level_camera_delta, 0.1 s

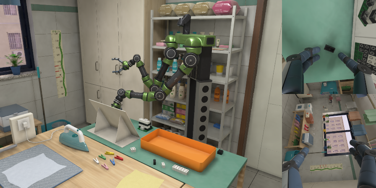R -264 375 2188, -100 0 0, 0 -100 0, 106, tips 0 -63 146, 12 61 147, -12 61 147. L -222 800 1874, 0 100 0, -80 0 -60, 46, tips 0 32 146, 12 -31 146, -12 -31 146. Base. Camera 840, 0 29 96, 100 0 0

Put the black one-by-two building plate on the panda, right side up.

R500500500500500500499t500500500i500500500m500500500 L501520501500500500499t500500500i500500500m500500500 B500500500
